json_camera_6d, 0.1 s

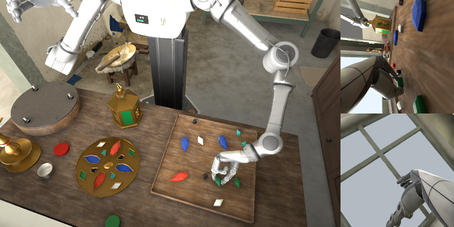R -297 -251 492, 44 77 -47, -85 19 -49, 104, tips 9 -10 133, 25 112 135, 7 113 135, -11 113 131. L 187 251 791, -34 93 16, 89 37 -27, 6, tips 16 -34 134, 17 -66 135, 7 -47 75, -11 -43 66. Base. Camera 806, -2 -63 -77
{"right": {"position": [-0.297, -0.251, 0.492], "rotation": [0.287, -0.612, -0.737, -0.853, 0.187, -0.487], "gripper": 0.104, "thumb": [0.009, -0.010, 0.133], "index": [0.025, 0.112, 0.135], "middle": [0.007, 0.113, 0.135], "ring": [-0.011, 0.113, 0.131]}, "left": {"position": [0.187, 0.251, 0.791], "rotation": [0.308, -0.055, 0.950, 0.889, 0.373, -0.267], "gripper": 0.006, "thumb": [0.016, -0.034, 0.134], "index": [0.017, -0.066, 0.135], "middle": [0.007, -0.047, 0.075], "ring": [-0.011, -0.043, 0.066]}, "base": [0.000, 0.000, 0.000]}

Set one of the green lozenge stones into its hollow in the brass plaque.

{"right": {"position": [-0.297, -0.251, 0.492], "rotation": [0.286, -0.613, -0.736, -0.853, 0.186, -0.487], "gripper": 0.104, "thumb": [0.009, -0.010, 0.133], "index": [0.025, 0.112, 0.135], "middle": [0.007, 0.113, 0.135], "ring": [-0.011, 0.113, 0.131]}, "left": {"position": [0.165, 0.235, 0.783], "rotation": [0.285, -0.033, 0.958, 0.898, 0.359, -0.254], "gripper": 0.000, "thumb": [0.017, -0.051, 0.129], "index": [0.019, -0.050, 0.130], "middle": [0.007, -0.047, 0.073], "ring": [-0.011, -0.044, 0.063]}, "base": [0.000, 0.000, 0.000]}
